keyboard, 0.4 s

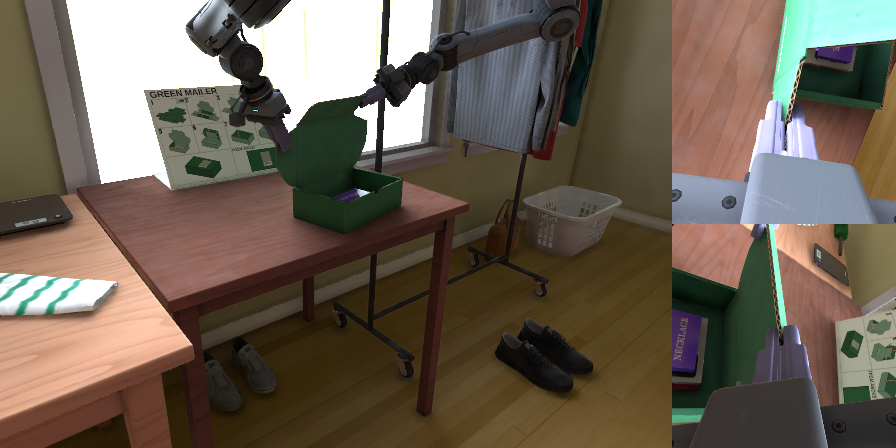R 72 164 1215, -81 36 -47, -57 -68 46, 2. L -117 235 1028, 33 87 37, 78 -3 -63, 6. Base. Camera 429, 1 39 92, 100 -1 0

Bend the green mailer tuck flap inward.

R> d10 f23 s8 i22 j27 x2 L> x6
